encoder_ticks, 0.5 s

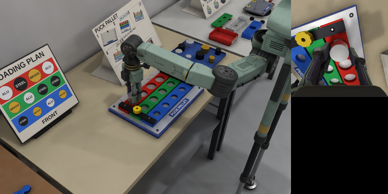R joints -89 101 83 78 81 99 117, 609 445 75, 0 0 -100, 95 -30 0, 44. Torso joints 617. Base. Camera -58 1260 985, 45 -61 -66, -80 -60 1
1033,3194,2988,2938,2967,3178,3382,44,617,0,0,2048

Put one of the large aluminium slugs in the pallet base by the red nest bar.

1029,3178,3000,2951,2979,3162,3377,35,617,0,0,2048
